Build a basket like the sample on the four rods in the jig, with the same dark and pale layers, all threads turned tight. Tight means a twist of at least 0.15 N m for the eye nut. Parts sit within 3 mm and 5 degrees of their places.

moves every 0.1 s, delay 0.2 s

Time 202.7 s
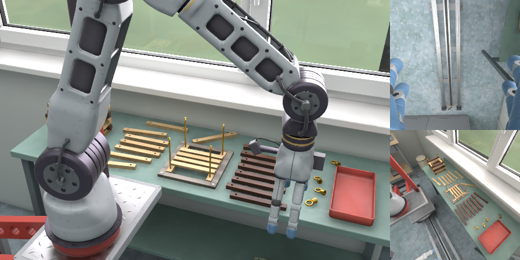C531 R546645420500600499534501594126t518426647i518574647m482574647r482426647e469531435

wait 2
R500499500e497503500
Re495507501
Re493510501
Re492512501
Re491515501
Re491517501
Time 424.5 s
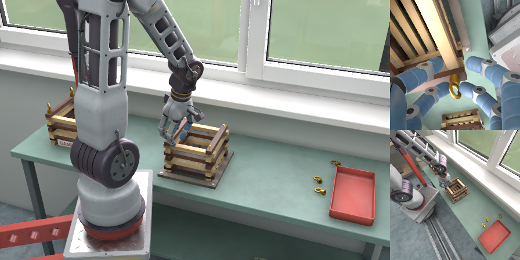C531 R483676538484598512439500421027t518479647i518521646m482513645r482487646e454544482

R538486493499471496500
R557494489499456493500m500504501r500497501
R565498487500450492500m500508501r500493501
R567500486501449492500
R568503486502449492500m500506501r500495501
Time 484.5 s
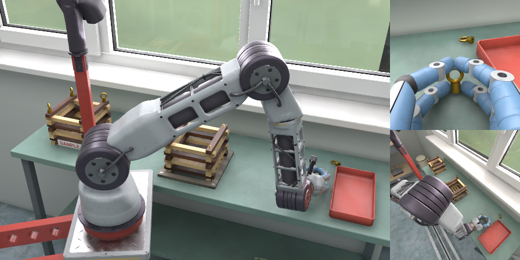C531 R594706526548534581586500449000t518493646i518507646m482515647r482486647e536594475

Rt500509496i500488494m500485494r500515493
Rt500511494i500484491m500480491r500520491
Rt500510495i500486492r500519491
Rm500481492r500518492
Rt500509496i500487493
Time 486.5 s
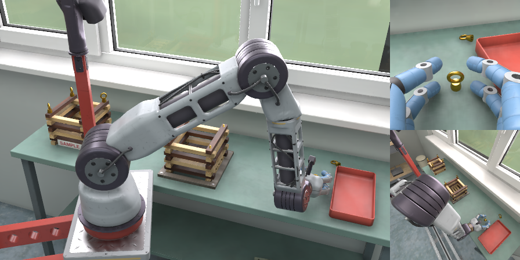C531 R592704523547537580586500449030t519477647i518523646m482529647r482471648e535592473

R503487507474483506500
R504493507476478503500r500502500
R503494508477474501500
R501497508479468499500
R500501507479463499500
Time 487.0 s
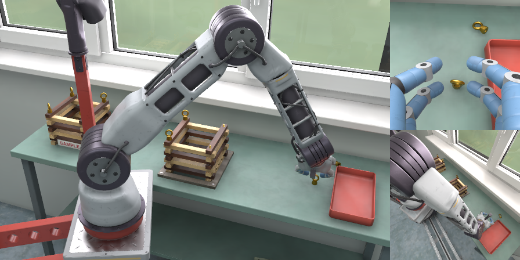C531 R593697526523574563596493473030t519477647i518523646m482523647r482477647e522576479

R498502507478457498500
R498504507476452497500
R497506505476450496500
R496509504478450495500
R495512502484458494500
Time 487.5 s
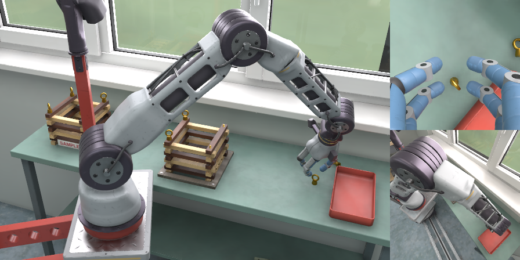C531 R592698528491594534589492546030t519477647i518523646m482523647r482477647e524580488

R496515500490469495500
R497511498495483497500
R499506499498493499500
hold
hold
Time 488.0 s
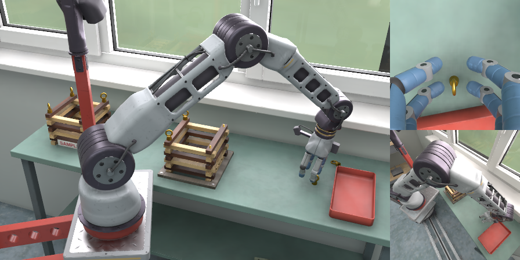C531 R590704527488599507551500586030t519477647i518523646m482523647r482477647e526586498

hold
R500503499500499500500t500504500i500497500m500497500r500503500
R501506497t500506500i500495500m500495500r500505500
Rr500505500
Rt500504500i500495500m500495500r500505500
R500500500t500503499i500496499m500496499r500504499
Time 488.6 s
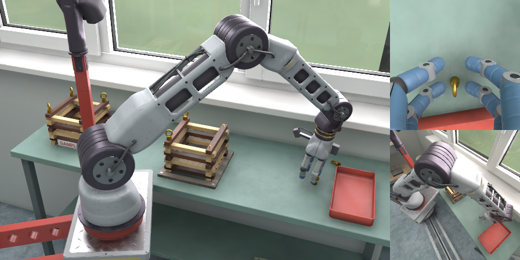C531 R590705527488599507550500587025t519480647i518521646m482521647r482479647e526586499

Rt500510496i500487495m500486495r500514495
Rt500501500i500499500m500498500r500501500
Rt500494501i500505502m500488498r500512498
Ri500509503
hold
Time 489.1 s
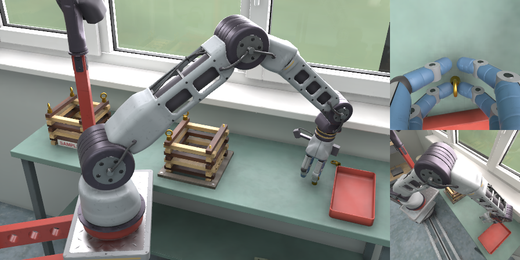C531 R590705527488599507550500587008t519488645i518512645m482511645r482489645e527587498

Rr500504498
Rm500495498r500504498
Rm500493496r500506496
Rm500491495r500508495
Rm500489494r500511494
Rm500488493r500513492
Rm500486492r500515492
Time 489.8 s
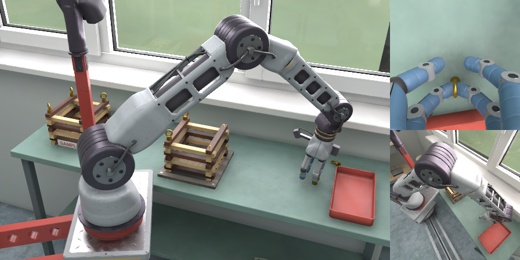C531 R590705527488599507550500587023t519480647i518519647m482505644r482494644e527587498

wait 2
R500496500
R500492500
R500485500
R497478500500496499500
R483469498500477499500
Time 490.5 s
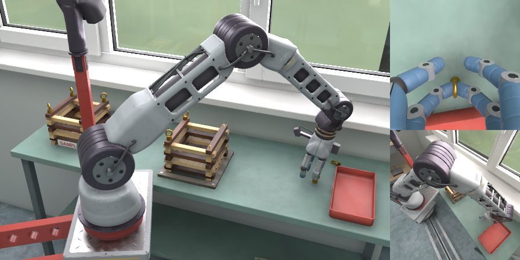C531 R590703527488599507550500587023t519480647i518519647m482505644r482495644e526586498

R467464497500457500500
R454467496500446500500
R447473496500443500500
R444477496500443500500
R445477497499443500500
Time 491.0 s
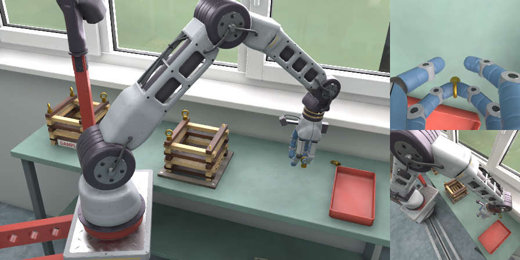C531 R576688525487599499493500600023t519480647i518519647m482505644r482495644e515573498

R447477497499443500500
R448477498499443501500
R449478499499443501500
R449478501500443500500
R449480503500443500500
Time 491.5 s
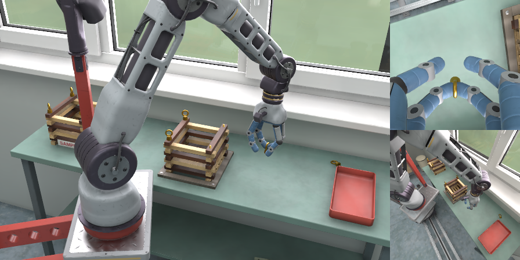C531 R549677523494599488412500548023t519480647i518519647m482505644r482495644e491557496

R449484504500443500500
R448491506500445500500
R449495506500450501500
R459499504499467501500
R471500502500484501500
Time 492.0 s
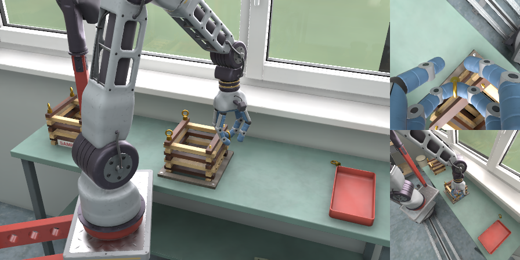C531 R524669525507599488412501453023t519480647i518519647m482505644r482495644e466546488

R485500501
hold
hold
hold
R502505498500500500500
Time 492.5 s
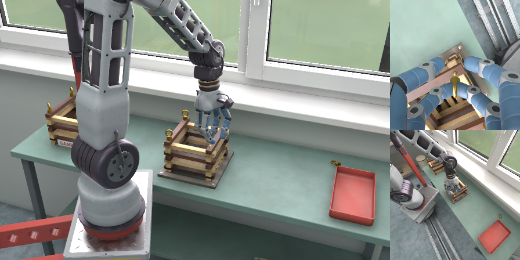C531 R513669526509599490425500434023t519480647i518519647m482505644r482495644e457544483

R503509497
R502510497
R501507499
R500505500
R500504500
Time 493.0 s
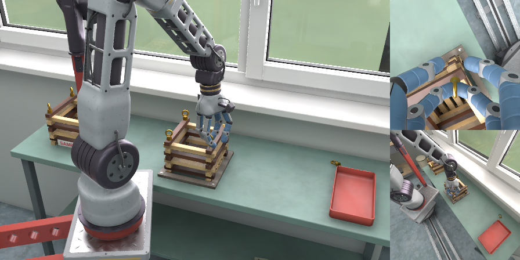C531 R514672525509599490424500434023t519480647i518519647m482505644r482495644e459544485

R500504500
R500503500
R500502501
hold
Rm500497499r500504499
Rm500495498r500506498
Rm500493497r500509497
R498501499501513500500m500490496r500511496
R495502497502537501500m500488495r500513495
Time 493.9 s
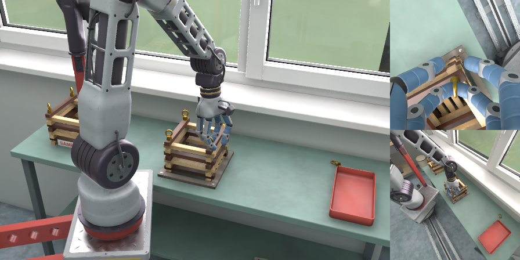C531 R514674525509599490424500434023t519480647i518519647m482505644r482495644e460545486

R492502497503556502500m500486493r500514493
R491502498504563502500
R490502500505564501500
R490502502505565500500
R490502504504565499500
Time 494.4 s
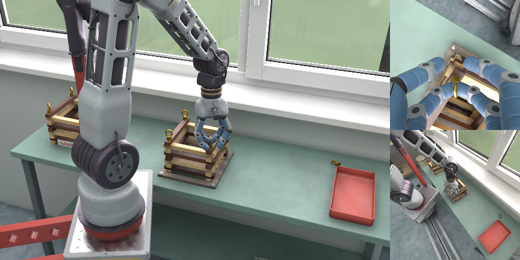C531 R512674524501600491400500493023t519480647i518519647m482505644r482495645e461545485

R491502506503564498500
R493502508502563498500
R495502509502563498500m500496498r500504497
R497502510501562499500m500494496r500506495
R499502511501563500500m500492495r500507495
